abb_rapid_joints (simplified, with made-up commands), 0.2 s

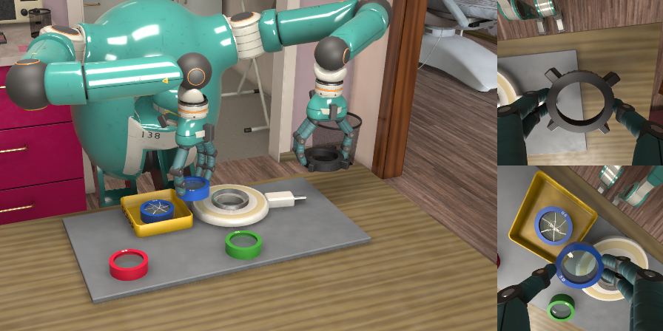R joints 112 49 -70 104 96 -94 -47, 466 -53 97, -1 0 -100, -61 80 0, 63, tips 0 -42 145, 12 38 146, -12 38 146. L joints 116 84 -84 115 -77 84 136, 460 257 103, 0 0 -100, 16 99 0, 84, tips 0 52 145, 12 -48 147, -12 -49 146. Torso joints 397. Base. Camera 1617 -475 719, -82 39 -43, 41 91 3
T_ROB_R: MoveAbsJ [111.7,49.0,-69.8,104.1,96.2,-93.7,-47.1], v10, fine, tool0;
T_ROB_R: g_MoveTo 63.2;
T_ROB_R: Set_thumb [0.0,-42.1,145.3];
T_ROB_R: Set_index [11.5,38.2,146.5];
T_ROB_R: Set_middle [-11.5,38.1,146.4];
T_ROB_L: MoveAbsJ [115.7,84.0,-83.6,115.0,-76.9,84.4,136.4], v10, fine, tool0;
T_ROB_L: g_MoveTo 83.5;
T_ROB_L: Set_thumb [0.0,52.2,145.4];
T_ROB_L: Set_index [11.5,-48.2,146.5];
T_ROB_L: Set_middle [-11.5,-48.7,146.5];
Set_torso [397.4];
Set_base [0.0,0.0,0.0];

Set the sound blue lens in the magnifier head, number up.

T_ROB_R: MoveAbsJ [113.4,40.5,-70.7,98.4,95.2,-93.4,-50.6], v300, fine, tool0;
T_ROB_R: g_MoveTo 48.4;
T_ROB_R: Set_thumb [0.0,-28.7,143.5];
T_ROB_R: Set_index [11.5,27.3,145.3];
T_ROB_R: Set_middle [-11.5,26.8,144.6];
T_ROB_L: MoveAbsJ [115.4,83.9,-83.7,115.0,-77.0,84.1,136.4], v10, fine, tool0;
T_ROB_L: g_MoveTo 68.7;
T_ROB_L: Set_thumb [0.0,14.3,140.3];
T_ROB_L: Set_index [11.5,-17.9,142.5];
T_ROB_L: Set_middle [-11.5,-18.1,142.5];
Set_torso [399.3];
Set_base [-0.1,-0.1,0.0];
